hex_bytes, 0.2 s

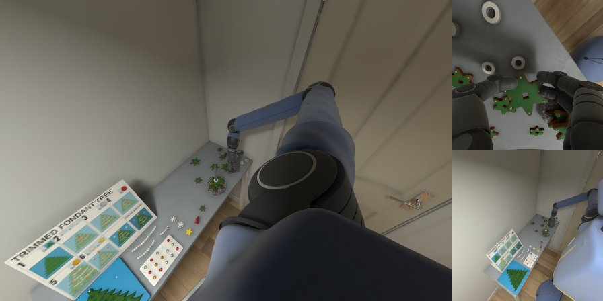R 28 855 731, -5 100 -2, 15 -1 -99, 35, tips 0 -29 158, 15 25 159, -15 33 161. Base. Head -55 43. Camera 899, 0 68 73, 100 0 0

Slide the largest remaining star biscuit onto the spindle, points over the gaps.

88B7C282D7E588C7E6DDA800800800800800800800800800800800800800800
